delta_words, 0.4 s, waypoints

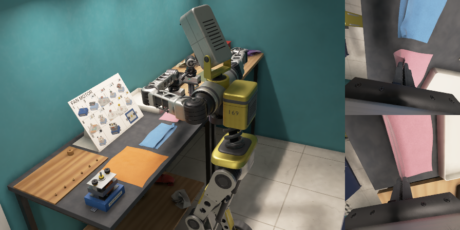R 61 877 1896, -1 100 0, -87 -1 49, 4. L -36 878 1721, 4 100 8, -87 0 49, 3. Base. Camera 970, -3 47 88, 100 7 0

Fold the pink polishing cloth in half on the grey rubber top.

R left 30 down 7 away 18 tipaway 0 open 2 L left 31 down 7 away 16 tipaway 2 tipright 1 close 3 B500500500
